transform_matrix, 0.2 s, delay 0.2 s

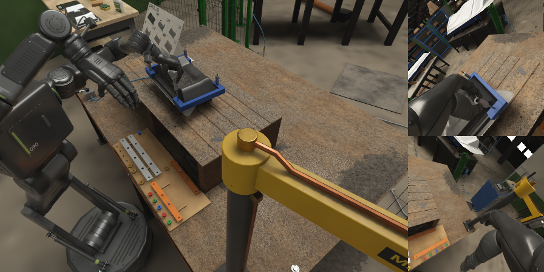R 431 71 639, 0 0 -100, 100 0 0, 96, tips 15 -12 123, 21 106 124, 4 106 125, -13 107 122, -28 104 102. L 405 457 436, 4 2 -100, -81 -58 -4, 8, tips 14 -34 124, 24 -57 126, 6 -58 125, -10 -43 56, -22 -42 51. Base. Camera 885 -399 1090, -27 63 -73, 94 33 -5
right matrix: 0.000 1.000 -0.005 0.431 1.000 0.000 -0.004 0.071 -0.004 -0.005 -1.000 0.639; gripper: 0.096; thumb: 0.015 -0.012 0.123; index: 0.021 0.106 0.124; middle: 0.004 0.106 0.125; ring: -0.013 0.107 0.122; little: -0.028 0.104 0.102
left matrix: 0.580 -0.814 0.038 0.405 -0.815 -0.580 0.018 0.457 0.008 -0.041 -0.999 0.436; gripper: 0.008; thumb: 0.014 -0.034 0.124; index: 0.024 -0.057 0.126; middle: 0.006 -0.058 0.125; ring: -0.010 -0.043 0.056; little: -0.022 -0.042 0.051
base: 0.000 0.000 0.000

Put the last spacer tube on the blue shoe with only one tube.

left matrix: 0.580 -0.814 0.036 0.404 -0.814 -0.580 0.018 0.457 0.007 -0.040 -0.999 0.390; gripper: 0.000; thumb: 0.018 -0.049 0.119; index: 0.021 -0.046 0.122; middle: 0.006 -0.053 0.122; ring: -0.010 -0.043 0.055; little: -0.021 -0.041 0.052
